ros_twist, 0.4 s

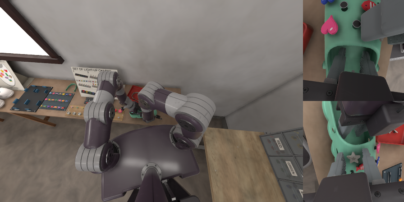R 337 -31 104, 51 8 -86, 85 -21 48, 34. L 377 8 50, -13 -40 -91, -95 30 0, 30. Base. Head -13 61. Camera 6 -14 900, 47 -11 -87, -23 -97 0

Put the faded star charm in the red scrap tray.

right_twist: {linear: {x: -0.004, y: 0.000, z: 0.004}, angular: {x: 0.00, y: 0.00, z: 0.00}}
right_gripper: {position: 0.000}
left_twist: {linear: {x: 0.000, y: 0.000, z: 0.000}, angular: {x: 0.00, y: 0.00, z: 0.00}}
left_gripper: {position: 0.030}
cmd_vel: {linear: {x: 0.000, y: 0.000}, angular: {z: 0.000}}
head: {pan: 0.00, tilt: 0.00}
